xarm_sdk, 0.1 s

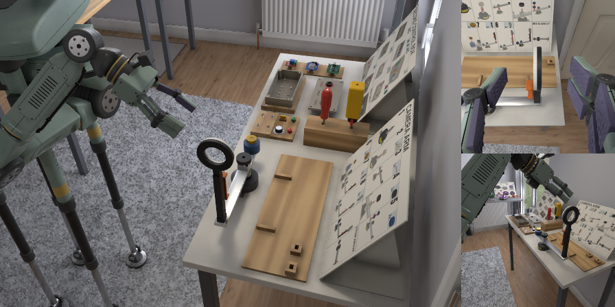R 559 -269 378, 80 -15 -59, -18 -98 1, 70. Base. Camera 810 -1052 975, -14 74 -66, 99 14 -5
arm.set_servo_cartesian([559.1, -269.4, 377.7, 179.4, -54.0, -9.8])
arm.set_gripper_position(499)
base.move(0.0, 0.0, 0.0)

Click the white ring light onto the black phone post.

arm.set_servo_cartesian([546.5, -267.5, 388.4, 179.6, -55.1, -9.5])
base.move(0.2, -0.1, 0.0)
